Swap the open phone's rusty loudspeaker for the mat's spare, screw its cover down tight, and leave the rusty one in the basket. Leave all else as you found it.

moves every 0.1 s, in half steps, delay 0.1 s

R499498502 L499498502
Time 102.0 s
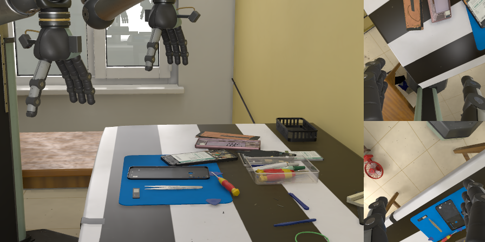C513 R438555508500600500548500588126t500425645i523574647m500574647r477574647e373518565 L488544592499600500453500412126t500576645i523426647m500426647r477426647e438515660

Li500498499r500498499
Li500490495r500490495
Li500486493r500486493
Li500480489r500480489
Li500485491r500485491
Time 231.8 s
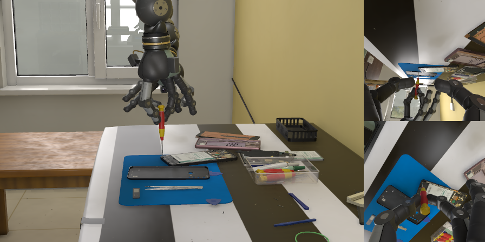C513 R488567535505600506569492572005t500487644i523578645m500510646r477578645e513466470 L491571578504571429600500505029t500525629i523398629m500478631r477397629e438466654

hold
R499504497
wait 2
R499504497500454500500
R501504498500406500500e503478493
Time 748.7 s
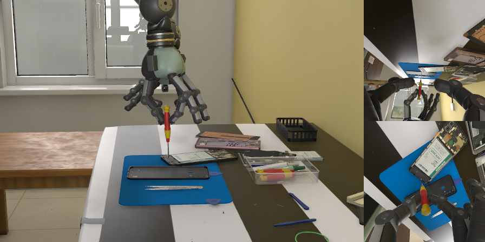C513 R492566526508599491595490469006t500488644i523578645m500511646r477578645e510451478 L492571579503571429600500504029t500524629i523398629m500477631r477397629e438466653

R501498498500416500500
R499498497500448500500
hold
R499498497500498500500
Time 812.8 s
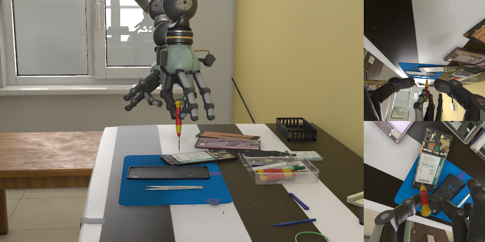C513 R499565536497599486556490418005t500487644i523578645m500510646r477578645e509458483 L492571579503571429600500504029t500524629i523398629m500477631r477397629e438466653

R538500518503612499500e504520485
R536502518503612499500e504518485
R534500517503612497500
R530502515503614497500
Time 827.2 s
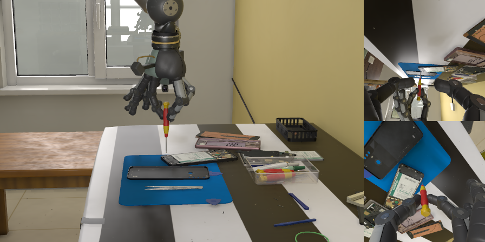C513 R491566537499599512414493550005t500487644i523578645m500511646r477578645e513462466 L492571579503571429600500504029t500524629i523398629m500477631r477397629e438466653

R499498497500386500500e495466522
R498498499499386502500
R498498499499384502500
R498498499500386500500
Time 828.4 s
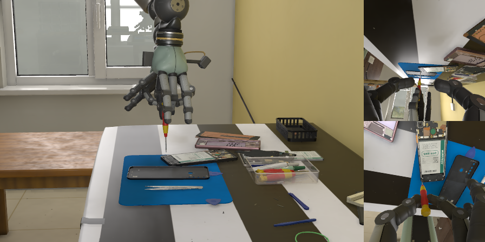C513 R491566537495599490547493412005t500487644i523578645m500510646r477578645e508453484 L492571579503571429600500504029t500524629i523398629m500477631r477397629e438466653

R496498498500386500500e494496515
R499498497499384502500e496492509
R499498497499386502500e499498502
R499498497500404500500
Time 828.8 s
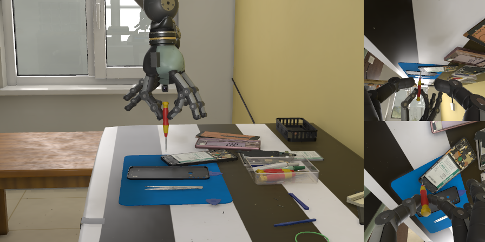C513 R491566537505599489597493479005t500487644i523578645m500511646r477578645e507452487 L492571579503571429600500504029t500524629i523398629m500477631r477397629e438466653

R499498497500448500500
R499498497
hold
R499500497500500500500
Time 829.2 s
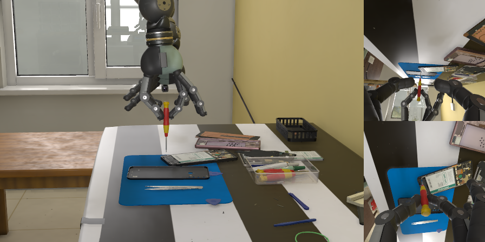C513 R491566537508599492599493513005t500487644i523578645m500511646r477578645e506451487 L492571579503571429600500504029t500524629i523398629m500477631r477397629e438466653

hold
R498498499
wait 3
R498498499
hold
hold
R499504497
R500510496
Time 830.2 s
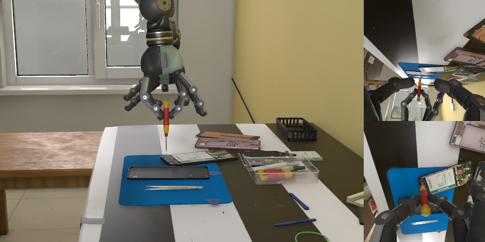C513 R491566537508599492599493512005t500487644i523578645m500511646r477578645e506451487 L492571579503571429600500504029t500524629i523398629m500477631r477397629e438466653

R500510496
R499508497
hold
hold
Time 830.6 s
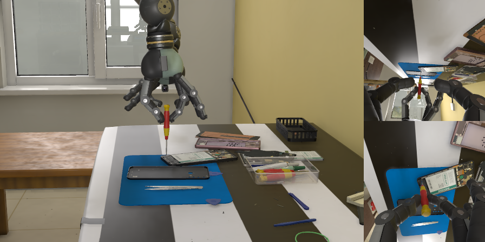C513 R491568537508599492599493512005t500488644i523578645m500511646r477578645e506452487 L492571579503571429600500504029t500524629i523398629m500477631r477397629e438466653

hold
R499498497
R499492497
R499492497
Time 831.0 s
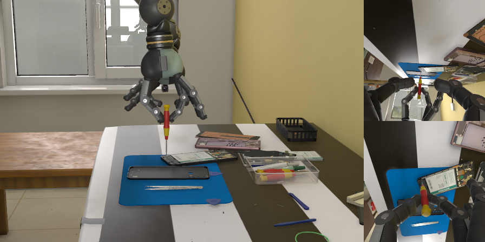C513 R491567537508599492599493512005t500488644i523578645m500511646r477578645e506452487 L492571579503571429600500504029t500524629i523398629m500477631r477397629e438466653

hold
hold
hold
R499500497
R499502497
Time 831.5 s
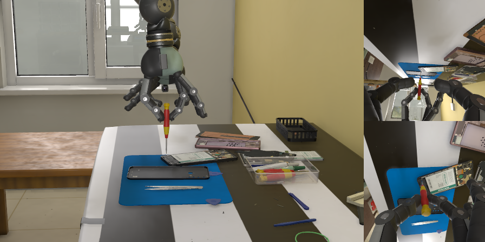C513 R491567536508599492599493512005t500488644i523578645m500511646r477578645e506451487 L492571579503571429600500504029t500524629i523398629m500477631r477397629e438466653

R497506497
R497508497
hold
hold
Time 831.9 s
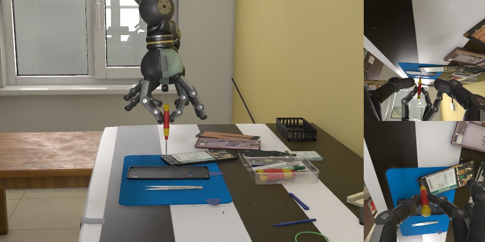C513 R491568536508599492599493512005t500488644i523578645m500511646r477578645e506452487 L492571579503571429600500504029t500524629i523398629m500477631r477397629e438466653

R499504497500548500500
R498504499501596498500
R496504500501614498500
R496504498500616500500
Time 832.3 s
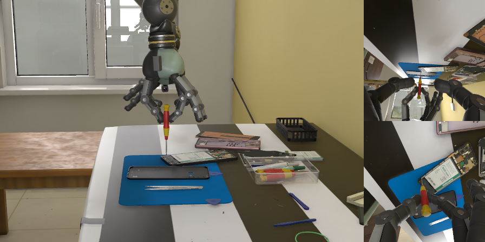C513 R491568537504599489595492468005t500488644i523578645m500511646r477578645e507455486 L492571579503571429600500504029t500524629i523398629m500477631r477397629e438466653

R497504497502618501500
R496504498501616498500e507522479
R498504499501618498500
R498504499501616498500e508512475
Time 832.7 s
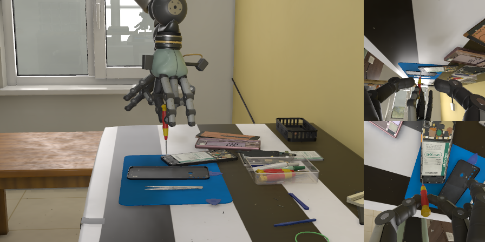C513 R490568537495599490538493408005t500488644i523578645m500511646r477578645e509462481 L492571578503571429600500504029t500524629i523398629m500477631r477397629e438466653

R497504497502618501500e510514465
R499504497502614501500
R499504497502616501500
R499504497501616498500e507524464
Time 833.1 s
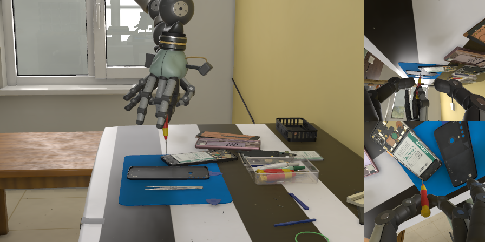C513 R490568537489599498454493411005t500488644i523578645m500511646r477578645e511466474 L492571578503571429600500504029t500524629i523398629m500477631r477397629e438466653

R497504497501618498500e506514466
R497504497500618500500
R497504497500616500500
R499504497500616500500
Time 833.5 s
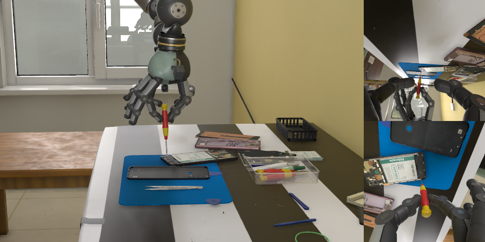C513 R491568537491599507403493478005t500488644i523578645m500511646r477578645e512471466 L492571579503571429600500504029t500524629i523398629m500477631r477397629e438466653

R499504497501616498500
R497504497501616498500
R497504497503614499500e497510503
R497504497502612501500e499496513
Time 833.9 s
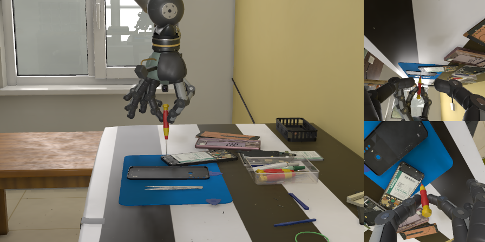C513 R491568537500599511420493559005t500488644i523578645m500511646r477578645e511479462 L492571579503571429600500504029t500524629i523398629m500477631r477397629e438466653

R497504497500610500500e499490523
R498504495500606500500e497484532
R497504497501608498500e499464543
R499504497501610498500e499454548
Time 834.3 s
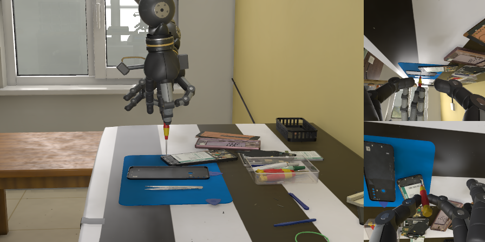C513 R491568537508599508488493599005t500488644i523578645m500511646r477578645e511476466 L492571579503571429600500504029t500524629i523398629m500477631r477397629e438466653

R497500497500582500500
R498494495500538500500e499486513
R499492497500480500500
R499490497500424500500
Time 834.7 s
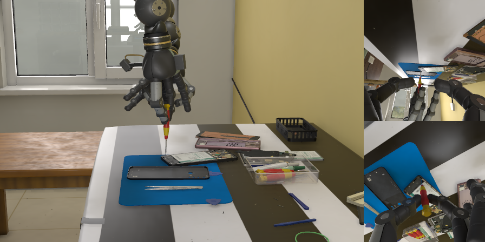C513 R491567537511599504526493596005t500488644i523578645m500511646r477578645e511468473 L492571579503571429600500504029t500524629i523398629m500477631r477397629e438466653

R499492497499394502500
R499496497499386502500e507472479
R498498499500384500500
R498500499501384503500e503468493
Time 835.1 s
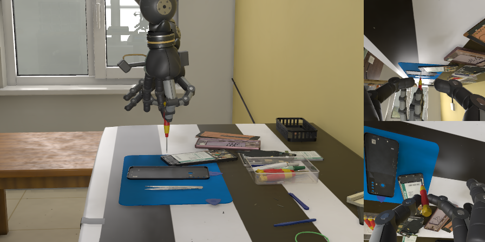C513 R491566537505599510456493590005t500488644i523578645m500511646r477578645e513464469 L492571578503571429600500504029t500524629i523398629m500477631r477397629e438466653

R498500499499384502500
R498498499500382500500
R498496499500384500500e497462516
R499498497499386502500
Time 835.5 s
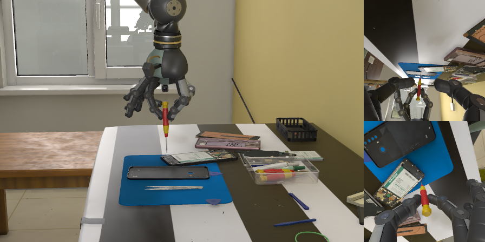C513 R491566537496599511403493525005t500488644i523578645m500511646r477578645e513457469 L492571579503571429600500504029t500524629i523398629m500477631r477397629e438466653

R498498499499384502500
R498500499499384502500e482462547
R498498499500386500500e485480539
R498496499500384500500e490508528
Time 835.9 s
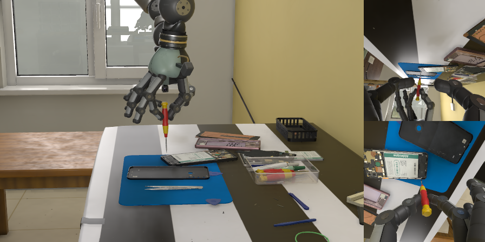C513 R491566537489599503419492442005t500488644i523578645m500511646r477578645e511448476 L492571579503571429600500504029t500524629i523398629m500477631r477397629e438466653

R497498497500386500500e495516522
R497500497500384500500e491520527
R499498497500386500500e492518523
R497500497497386501500e492520523
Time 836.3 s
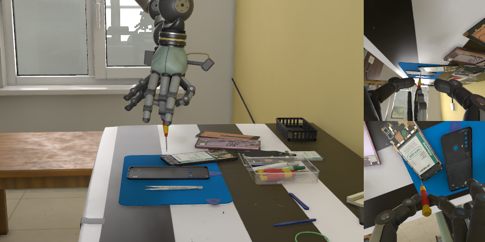C513 R490566537490599494491493401005t500488644i523578645m500511646r477578645e509450481 L492571578503571429600500504029t500524629i523398629m500477631r477397629e438465653

R498496499498384499500e493514521
R497498497500384500500e492506518
R497498497499384502500e493500517
R499498497498386499500e494498515
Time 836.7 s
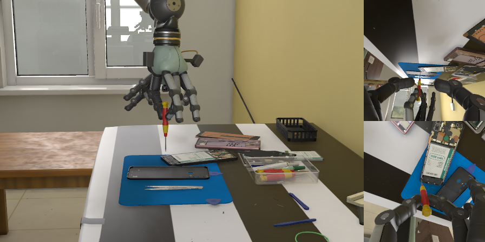C513 R490566537499599489570493429005t500488644i523578645m500511646r477578645e507453485 L492571579503571429600500504029t500524629i523398629m500477631r477397629e438466653

R499498497500384500500
R499498497500384500500e499488502
R500500496498416499500e501502498
R497500497500462500500
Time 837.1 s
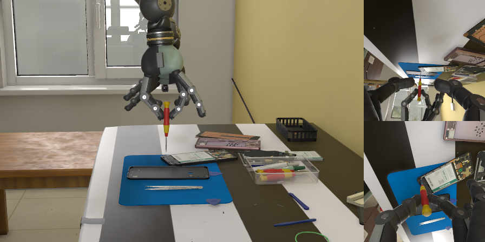C513 R491566536508599491600492505005t500488644i523578645m500511646r477578645e506451487 L492571579503571429600500504029t500524629i523398629m500477631r477397629e438465653

R498498499500490500500
hold
hold
R500502496
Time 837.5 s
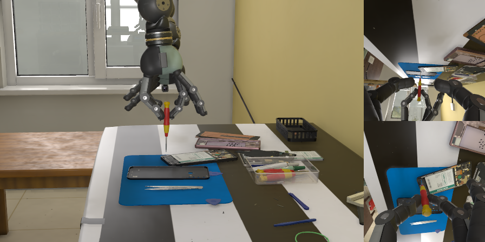C513 R491566537509599492599492514005t500488644i523578645m500511646r477578645e506451487 L492571579503571429600500504029t500524629i523398629m500477631r477397629e438466653

R502508496
R502510496
R499510497
hold
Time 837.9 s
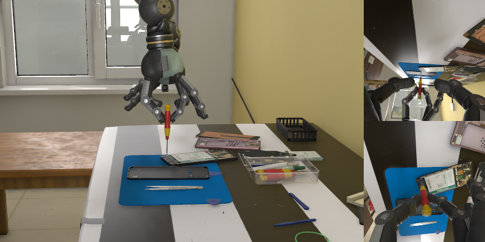C513 R491568536509599492599492514005t500488644i523578645m500511646r477578645e507452487 L492571579503571429600500504029t500524629i523398629m500477631r477397629e438466653

R498504499
hold
hold
R499504497500508500500
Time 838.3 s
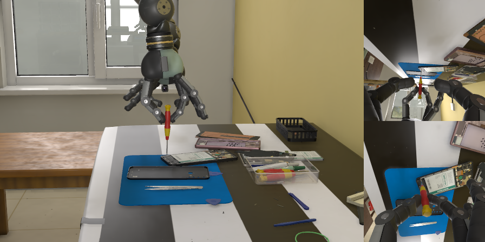C513 R491568536509599492599492514005t500488644i523578645m500511646r477578645e507452487 L492571579503571429600500504029t500524629i523398629m500477631r477397629e438466653

R497504497500548500500
R494504498502592501500
R494504498502612501500
R497504497501616498500
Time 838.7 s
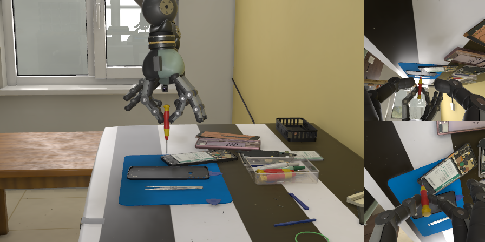C513 R491568536504599489595493470005t500488644i523578645m500511646r477578645e507456486 L492571579503571429600500504029t500524629i523398629m500477631r477397629e438466653

R497504497501616498500e506534485
R496504498500616500500e506522481
R498504499500618500500e507520479
R496504498501616498500e508512477
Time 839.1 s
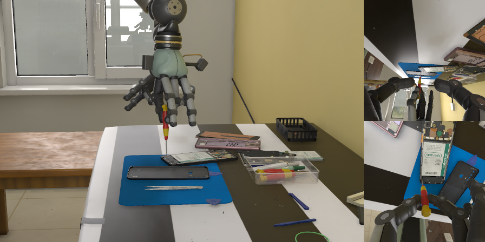C513 R491568537495599489539492408005t500488644i523578645m500511646r477578645e509462482 L492571579503571429600500504029t500524629i523398629m500477631r477397629e438466653

R496504498503616499500
R498504499503616499500
R499504497500618500500e508536456
R498504499500618500500e507514468
